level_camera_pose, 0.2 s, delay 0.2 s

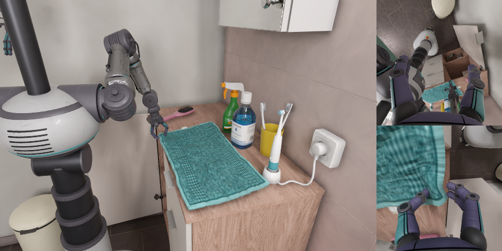R -122 460 867, 17 98 4, -95 18 -24, 24, tips 0 -19 96, 8 16 97, -8 16 97. L -576 102 827, 0 100 0, 25 0 97, 83, tips 0 50 96, 8 -49 97, -8 -49 97. Camera 1290, 0 43 90, 100 1 0
R469615467517598504405518476024t500500500i500500500m500500500 L356525457500600500525500597083t500500500i500500500m500500500

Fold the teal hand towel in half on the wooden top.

R469615467517598504405518476001t500506500i500492500m500492500
